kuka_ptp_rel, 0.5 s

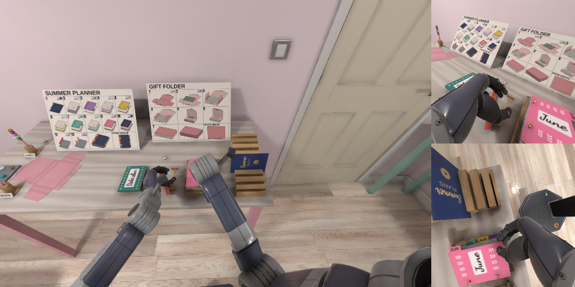R joints -44 27 14 89 -20 -105 167, 490 -15 75, 67 28 -69, -48 -55 -69, 9, tips 14 36 124, 25 60 125, 7 60 125, -10 42 58, -22 40 52. L joints 83 24 -113 104 -25 -45 111, 534 146 82, 60 -48 -64, -70 -70 -13, 30, tips 15 -24 124, 24 -69 125, 7 -70 125, -10 -40 66, -21 -39 60. Torso joints 601. Base. Camera 115 -5 665, 71 -6 -70, -8 -100 0

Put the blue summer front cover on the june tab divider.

R: PTP_REL {A1 1.11, A2 -3.02, A3 -1.28, A4 15.49, A5 -3.00, A6 -5.79, A7 -18.60}
R: GRIP(11.0)
R: SET_index({index_x -0.2, index_y -1.0, index_z 0.2})
R: SET_middle({middle_x -1.0, middle_y -0.2, middle_z -0.5})
R: SET_ring({ring_x 0.1, ring_y -3.6, ring_z 3.6})
R: SET_little({little_x -0.4, little_y 0.6, little_z 3.2})
L: PTP_REL {A1 -0.23, A2 0.02, A3 0.30, A4 0.10, A5 0.24, A6 -0.14, A7 -0.21}
L: GRIP(29.7)
SET_torso({t1 -1.2})
